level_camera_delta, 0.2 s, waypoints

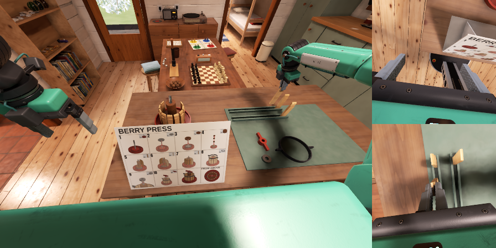R 551 429 600, 34 94 4, 10 0 -99, 7. L -320 281 195, 0 100 0, 100 0 9, 110. Base. Camera 617, 0 79 61, 100 0 0

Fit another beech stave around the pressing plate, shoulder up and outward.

R463456500500480500493 L500500500 B500500500
